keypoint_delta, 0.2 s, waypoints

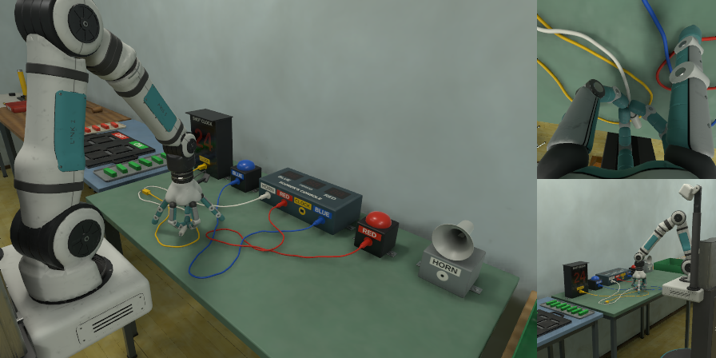R -229 553 891, 0 100 0, 10 0 -99, 3, tips 0 -9 132, 100 -32 140, 8 7 133, -8 6 133, -96 -31 142. Base. Camera 582, 1 41 91, 100 -2 0

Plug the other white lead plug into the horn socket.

R500482501500499495499499504t500502499i501499499m496498498r505499498l501500501 B500500500
